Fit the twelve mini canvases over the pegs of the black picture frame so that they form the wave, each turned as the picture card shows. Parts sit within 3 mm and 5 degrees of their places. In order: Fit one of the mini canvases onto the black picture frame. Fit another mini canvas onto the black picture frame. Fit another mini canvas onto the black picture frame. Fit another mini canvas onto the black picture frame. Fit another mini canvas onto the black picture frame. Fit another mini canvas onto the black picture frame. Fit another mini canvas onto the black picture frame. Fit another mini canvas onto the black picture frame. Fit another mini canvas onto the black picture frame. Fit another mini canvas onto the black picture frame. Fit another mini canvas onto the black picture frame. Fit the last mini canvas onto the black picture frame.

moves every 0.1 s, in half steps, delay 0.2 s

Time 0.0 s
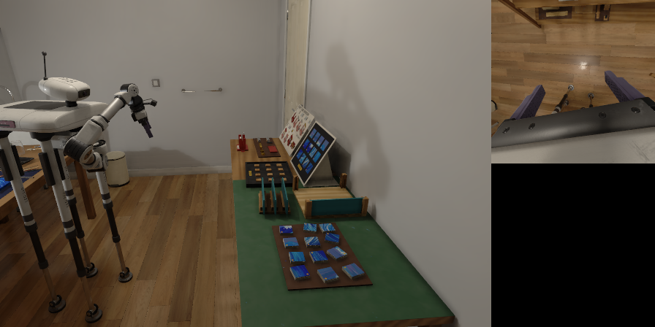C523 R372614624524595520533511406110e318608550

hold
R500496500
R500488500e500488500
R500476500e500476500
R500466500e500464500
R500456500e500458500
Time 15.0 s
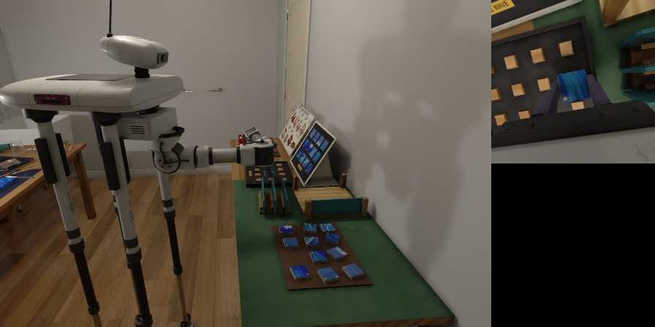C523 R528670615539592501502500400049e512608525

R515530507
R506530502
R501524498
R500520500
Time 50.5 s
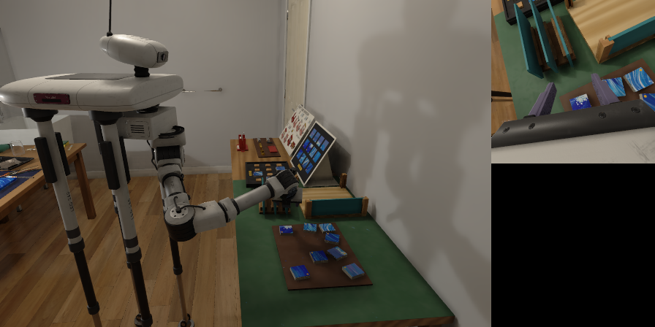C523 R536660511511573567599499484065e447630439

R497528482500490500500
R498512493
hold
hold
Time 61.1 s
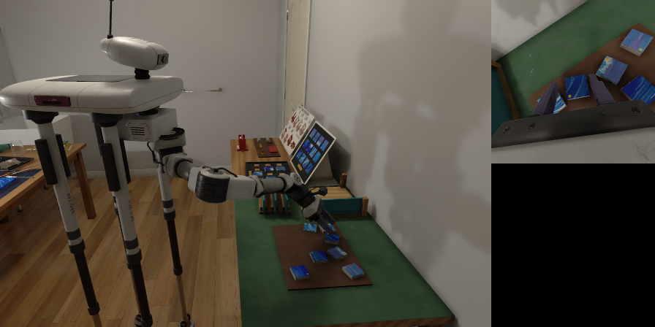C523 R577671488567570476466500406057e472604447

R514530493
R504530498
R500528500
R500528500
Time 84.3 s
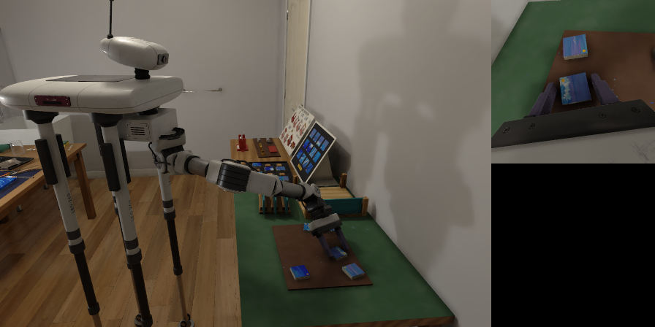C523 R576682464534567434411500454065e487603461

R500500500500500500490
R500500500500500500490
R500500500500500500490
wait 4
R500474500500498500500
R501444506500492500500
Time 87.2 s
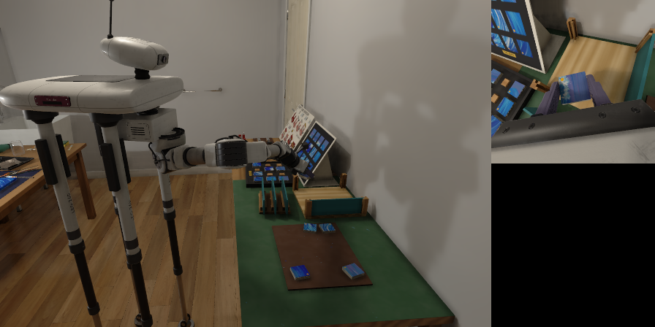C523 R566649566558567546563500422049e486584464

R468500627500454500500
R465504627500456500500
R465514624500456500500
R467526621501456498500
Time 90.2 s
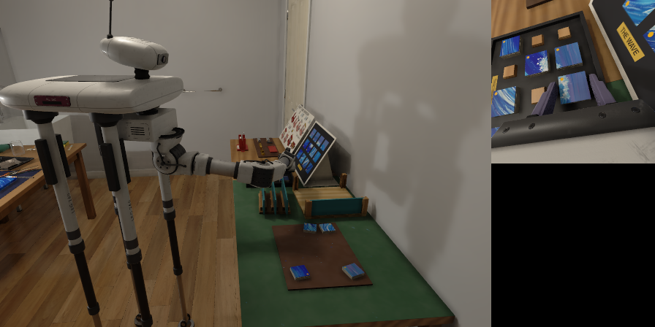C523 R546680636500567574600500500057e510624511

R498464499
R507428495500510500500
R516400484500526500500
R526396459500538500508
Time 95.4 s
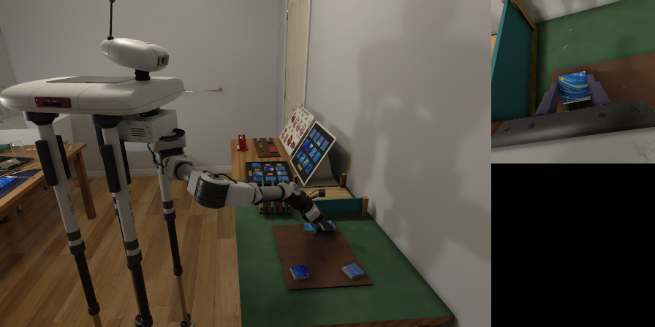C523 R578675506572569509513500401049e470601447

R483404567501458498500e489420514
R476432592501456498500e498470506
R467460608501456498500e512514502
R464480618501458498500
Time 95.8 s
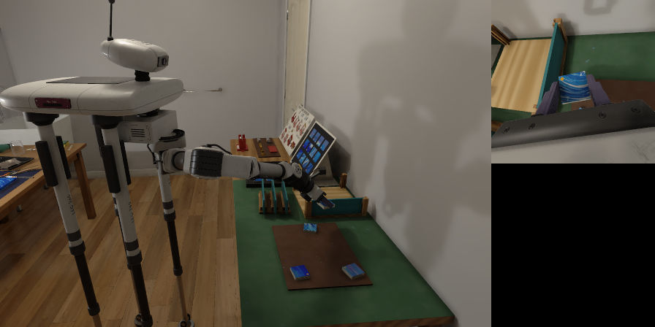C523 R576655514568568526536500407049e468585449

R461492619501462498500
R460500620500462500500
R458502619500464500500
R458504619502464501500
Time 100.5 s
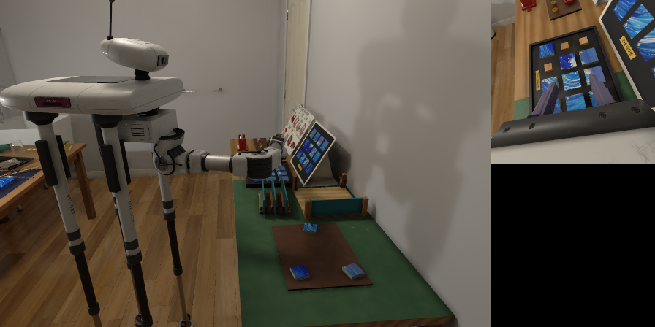C523 R535653618502567574600500498057e506607490

R534488380503506500500
R533496379503506500500
R532496381502504501500
R532498381502504501500
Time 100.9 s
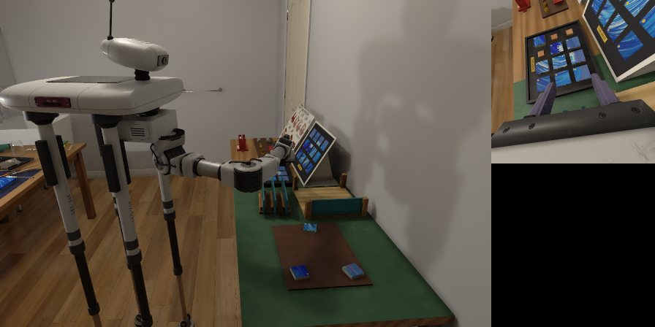C523 R542650593506565576600499493065e495610470

R533498379500506500500
R528500378500506500500
R528498378499506502500
R527498377497506500500
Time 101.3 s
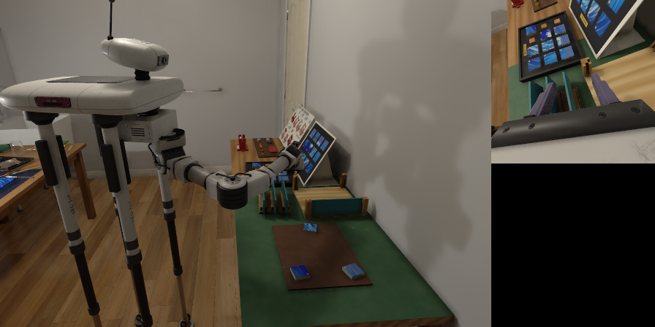C523 R548649566509565576599500489065e482616456

R524500377497506500500
R524504377497506500500
R524514380496506502500
R522530383496506502500
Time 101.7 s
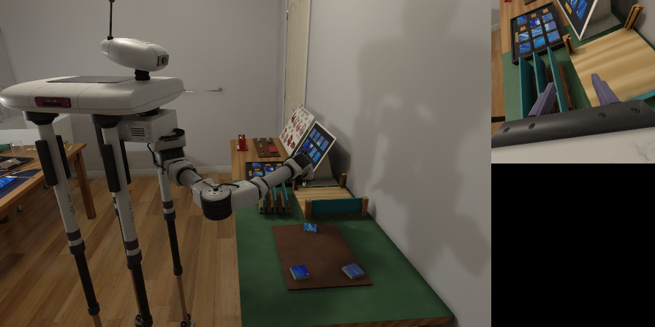C523 R553649543512566575599500484065e474618449

R521548387494506501500
R519564399494506501500e473520488
R515576413494506501500
R512572435496506502500
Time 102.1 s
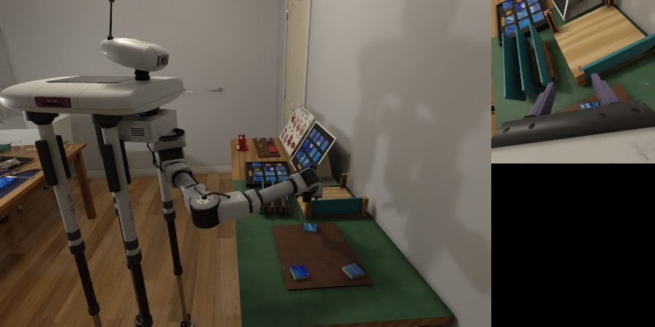C523 R558659515515568572598500480065e465623444

R508554460496504502500
R504530480
R501512493
hold
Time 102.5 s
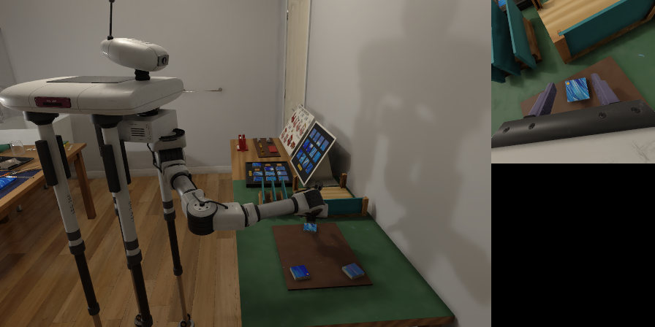C523 R560670506516570570597500477065e463627444

hold
R502528510
R502552517
R501554514
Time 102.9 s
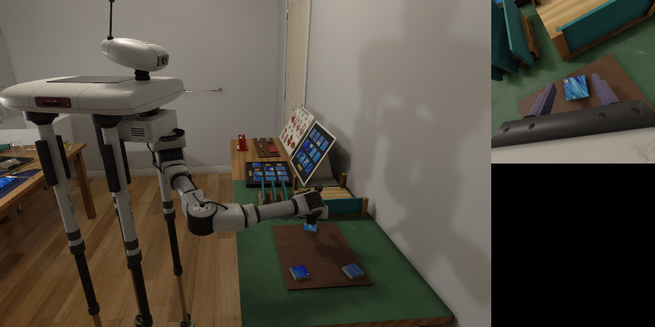C523 R560671505517570569597500477065e463628444

R502542504500500500460
R500524500500500500460
R500510500500500500460
R500502500500500500460
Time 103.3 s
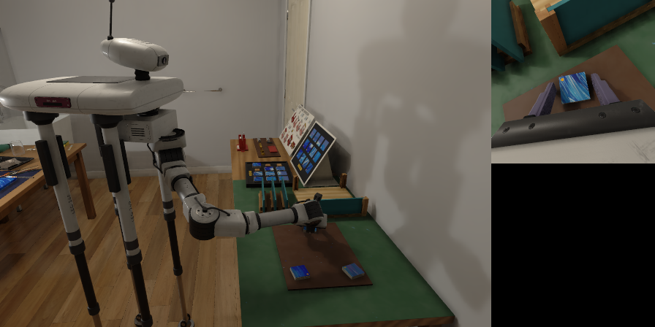C523 R560682508516570569597500477061e464633446

R500500500500500500460
R500500500500500500490
R500500500500500500490
R500500500500500500490
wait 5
R499476502
R497446503
R495414509
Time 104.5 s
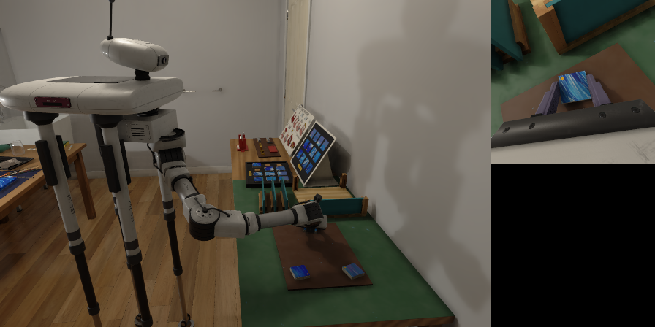C523 R560682508516570569597500477049e463633445

R493394520500498500500
R485396543500496500500
R478412565
R468438588500498500500
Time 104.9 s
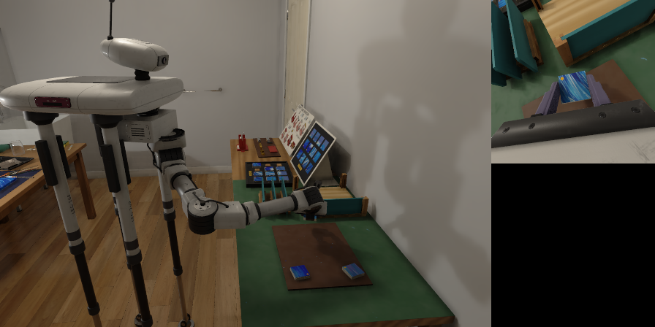C523 R559663511516570569597500478049e464622443

R464462606499496502500
R462482614500496500500e522472511
R459492615500496500500
R458498616
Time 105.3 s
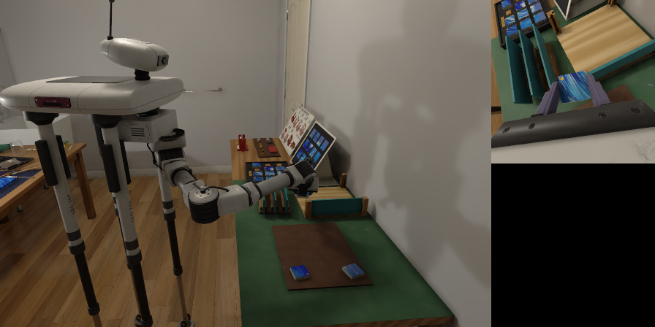C523 R552651531514571569598500480049e468615445

R459504615500498500500
R461504616500496500500
R459502615500496500500
R459502615500496500500
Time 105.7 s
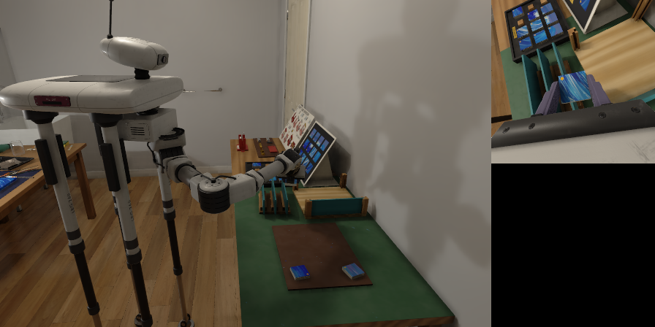C523 R543651556513571569598500482049e477610451

R462502614501496498500
R461504616501494498500
R461502616500494500500
R461502616500494500500
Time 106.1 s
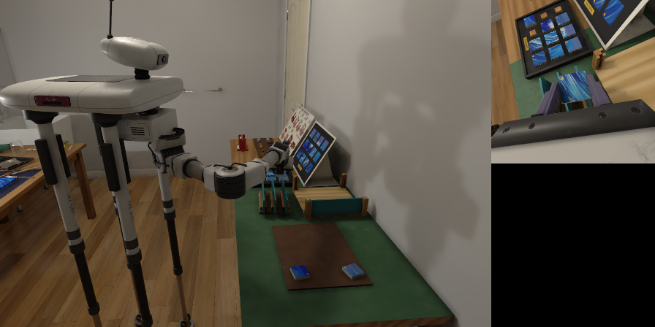C523 R535651581511571569599500485049e489604463

R461502616501494498500
R461504616503494500500
R461506613502494501500
R462510614500494500500
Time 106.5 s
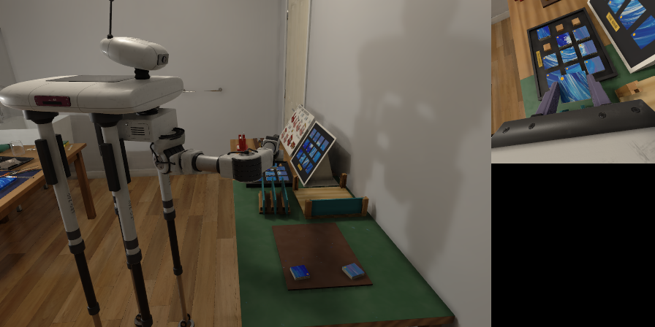C523 R527652603508571570599500490049e499599476

R462516614501494498500
R465528611501494498500
R467542605500492500500e522516604
R471560591502492501500
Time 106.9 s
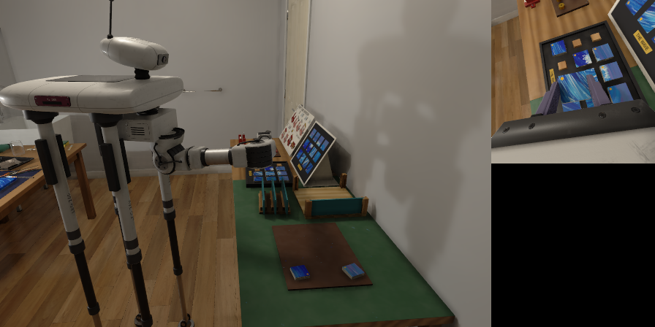C523 R518655631504571571600500495049e510599504

R478570570503494500500
R487560544
R496542520500498500500
R501522506
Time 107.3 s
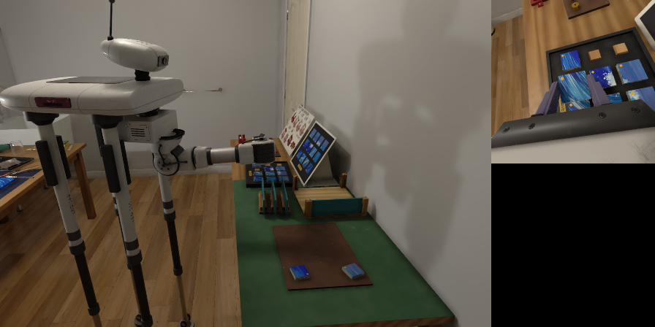C523 R512666648500570571600500500049e512604519

hold
hold
hold
R505516504
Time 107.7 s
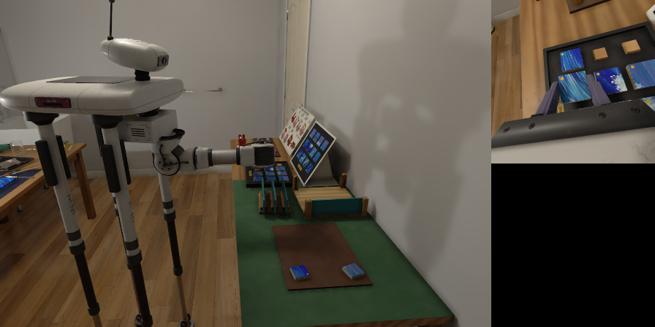C523 R512672651499570571600500501049e512608522

R505530509500498500500
R502530507
R502522501
R501518498
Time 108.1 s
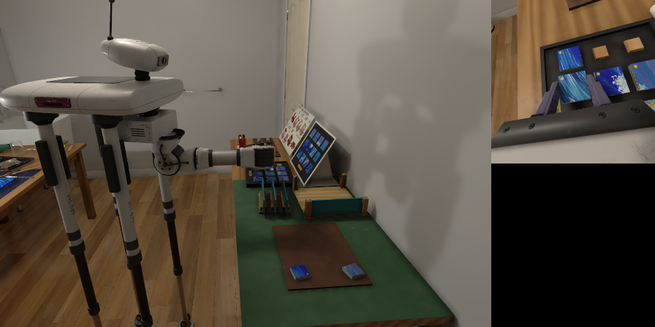C523 R512676652498570571600500502049e512610523

R500516500
hold
hold
R503504500500500500510
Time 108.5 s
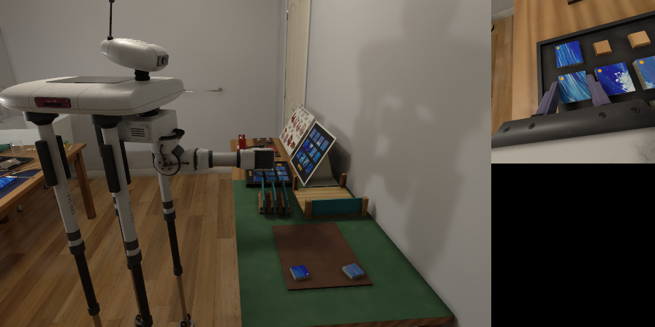C523 R512679652498570571600500502049e512613524

R503504500500500500508
hold
hold
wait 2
R499498502
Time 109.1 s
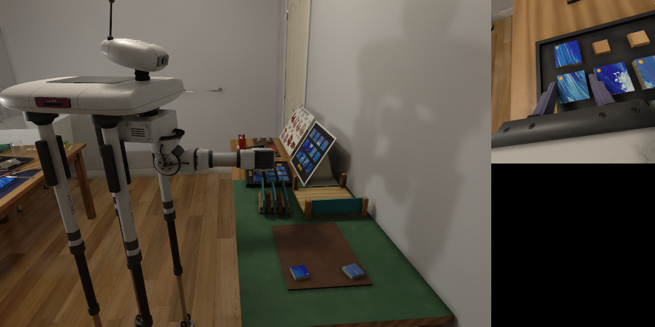C523 R512680652499570571600500502057e512613524

R498474499500502500500
R499444494500506500500
R507412480500522500500
R511396462500538500508
R517402436501548498500
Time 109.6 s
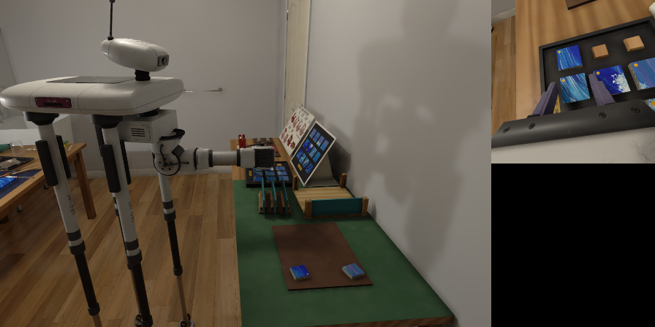C523 R513672651501570571600500498057e512606521

R520422410501552498500
R524446390502554501500
R526464378502554501500
R526480371500552500500e473484413
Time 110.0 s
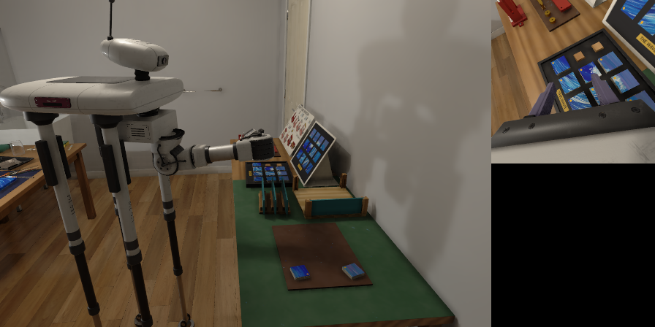C523 R516652635527569567593500463065e509595506

R525488370500552500500e470484418
R523494369500552500500e467488421
R523496366498552499500e465492427
R523498366498552499500e462492427
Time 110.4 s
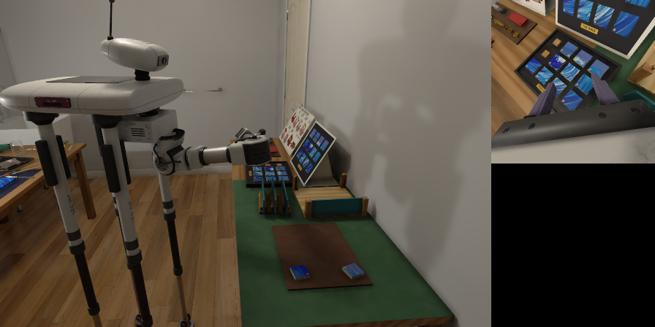C523 R522648608550569552572501430065e503593487

R522500364500552500500e457492430
R522502364500552500500e454492433
R522502364498550499500e451492436
R519502365497550500500e449492437
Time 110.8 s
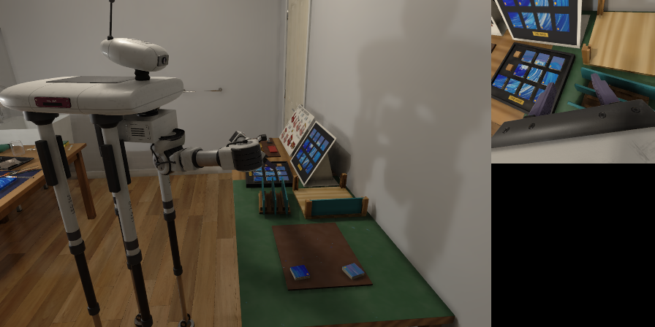C523 R526647579567568530541501409065e494591471

R517500363499550502500e443494440
R517500363499550502500e442498444
R517500363499550502500e440496447
R514502364499548502500e436494449
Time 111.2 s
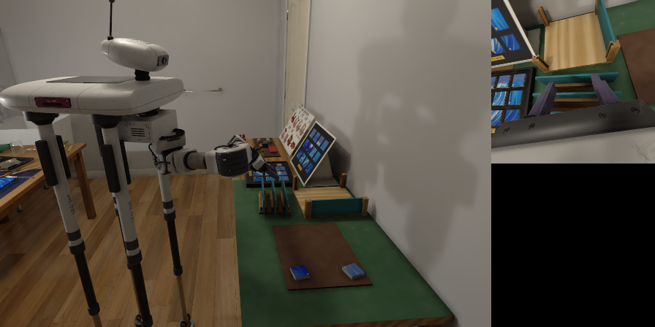C523 R530646550573568504505501400065e481590458

R514500364498548499500e438496456
R514500364498548499500e439498460
R513500365499548502500e441498464
R512500367499548502500e444500467
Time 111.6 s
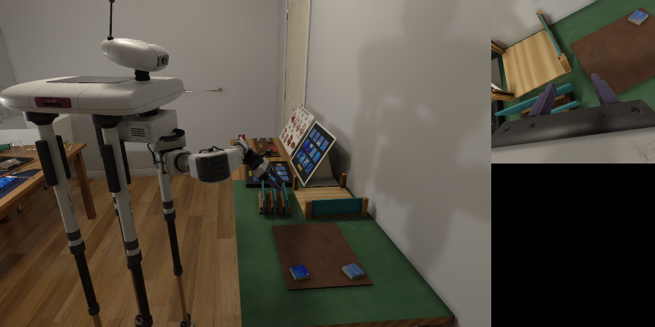C523 R533646521570568478470501405065e467589447

R511500368500548500500e449500473
R511504368500546500500
R511510368500546500500
R510520373500546500500
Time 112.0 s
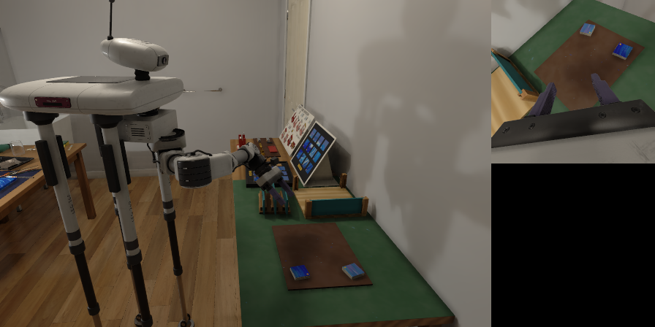C523 R536646496560568458442500419065e459589443

R510530376498544499500
R507544381497544500500
R507558389500544500500
R505574406500542500500
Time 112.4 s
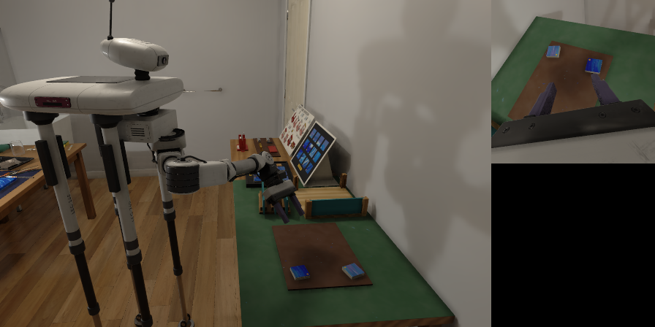C523 R538650468542568440418501443065e452593439

R503580424500538500500
R503566453500528500500
R501544477498518499500
R501522493
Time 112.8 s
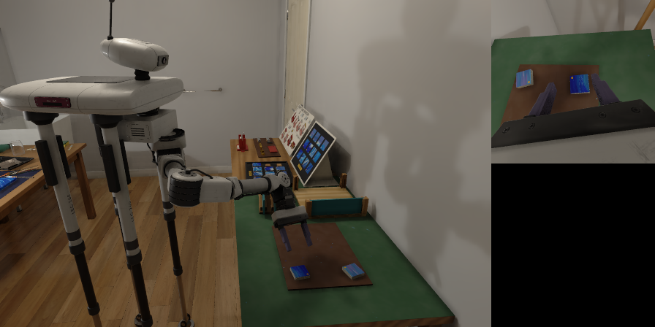C523 R538665446521568430404500471065e454602438

hold
hold
hold
hold
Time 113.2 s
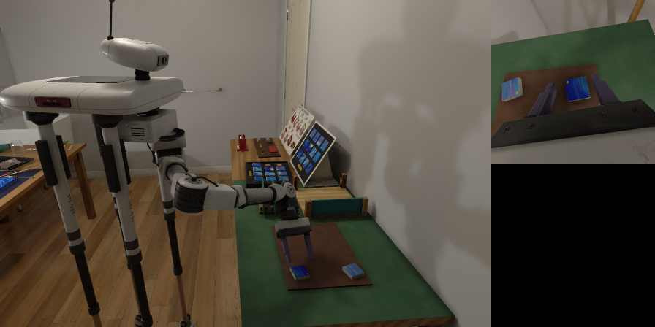C523 R539671443516568428402500479065e456606439

R501526493
R502552486
R500556487
R501540496500498500460e506516499
R500522500500498500460e506504499
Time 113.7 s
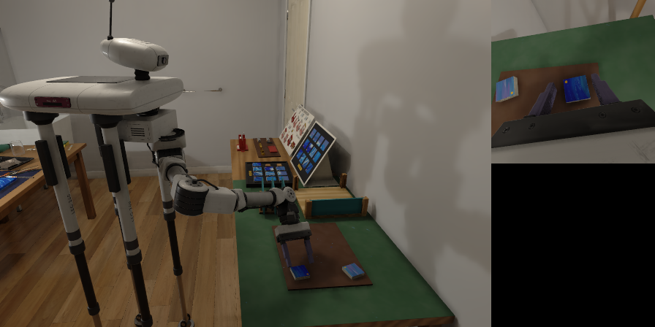C523 R539678441516568428402500478065e457611439

R500508500500500500460
R500504500
R500502500502500501460
R500500500500500500490
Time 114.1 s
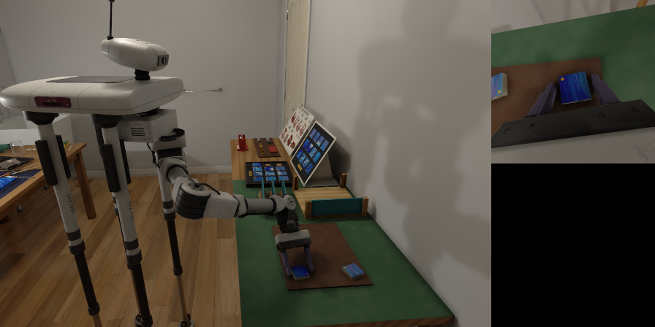C523 R539682441516567428402500478060e457611439

R500500500500500500490
R500500500500500500490
hold
hold
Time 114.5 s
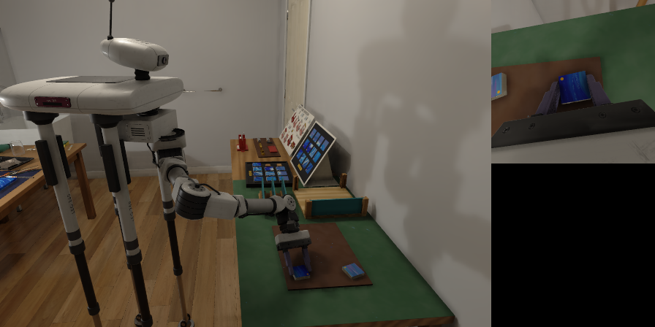C523 R539682441516568428402500478049e457611439

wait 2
R500474503
R502444510500496500500
R509422536502486501500
R518414567502476501500
R521418590502468501500
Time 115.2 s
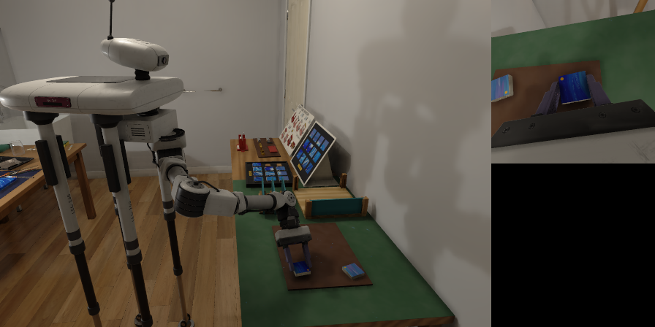C523 R539677442517568428403500477049e457608439

R521428600502464501500
R520446610502464501500
R521464619504464501500
R520478626503462503500
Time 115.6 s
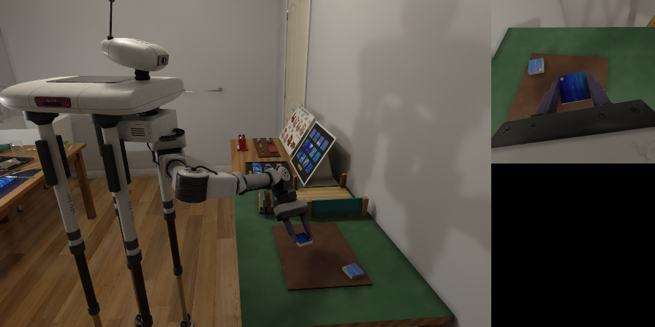C523 R544658462534569436412500453049e460597442

R519484627502462501500e550484531
R519490627502462501500
R518496629502460501500
R516500631502460501500
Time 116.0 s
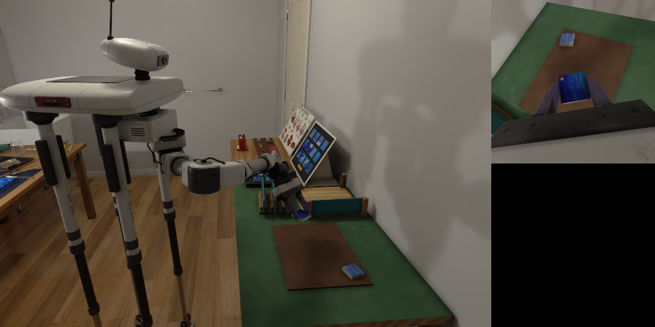C523 R548653490549570449428500431049e470594448

R515500629502460501500
R514500631502458501500
R511500631502458501500
R508500631502458501500
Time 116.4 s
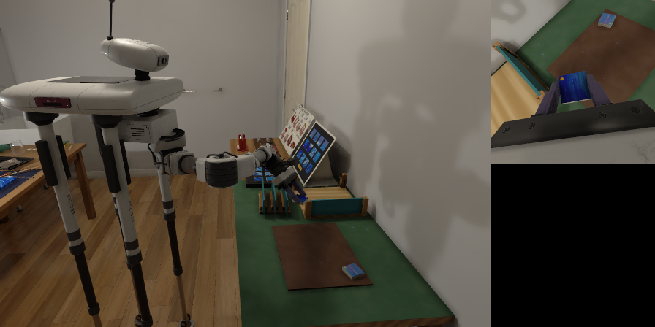C523 R551652518561571466452499412049e483595457

R504500630500456500500e548500555
R499502632501456498500e545502555
R497502632501456498500e542504553
R495500631502454501500e537506552
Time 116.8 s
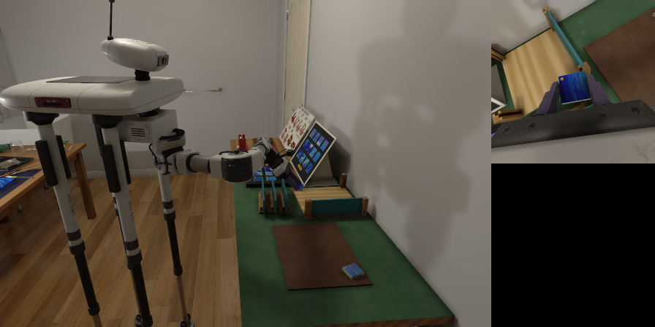C523 R553653546569572487482499402049e493596469

R492500631500452500500e535504555
R488500633501452498500e534506559
R485500633501452498500
R482500631501452498500
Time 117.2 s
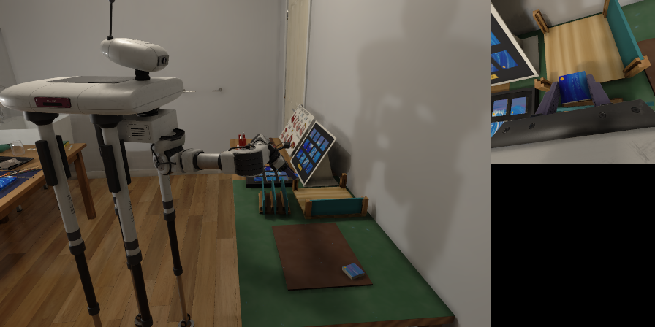C523 R552653572569572508512499401049e500597479

R478500630501450498500
R475502630503450500500e523508563
R475506630503448500500
R474510629501446498500
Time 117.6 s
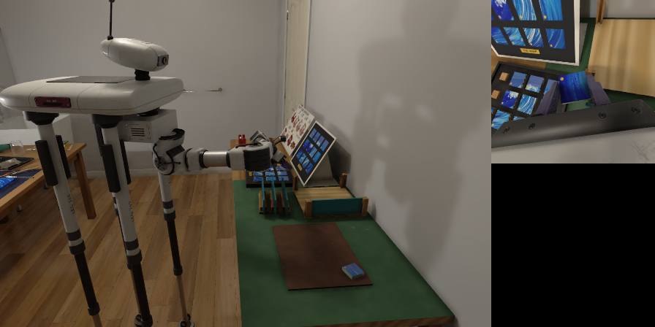C523 R548653600563571532546499411049e506599492

R471516626501446498500
R469522625503446500500
R467530624503444500500e511520577
R465538617503444500500e507522579
